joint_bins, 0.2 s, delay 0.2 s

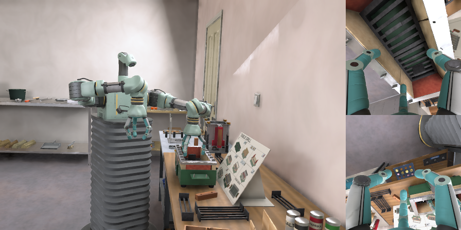R joints 100 28 -88 86 -122 119 93, 545 -138 241, 1 0 -100, -26 96 0, 58, tips 0 -37 147, 32 18 147, -32 19 147. L joints 80 33 -75 89 -139 120 76, 551 177 135, 1 -4 -100, 47 88 -3, 116, tips 0 64 147, 54 -31 147, -61 -36 145. Torso joints 356. Base. Camera 1809 -721 517, -84 52 -12, 52 85 4

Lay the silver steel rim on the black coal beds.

128 128 128 129 128 128 129 104 128 128 128 128 128 128 128 128 128 131 128 128 129 129 131 128 164 128 145 128 153 114 130 105 116 129 128 128 128 128
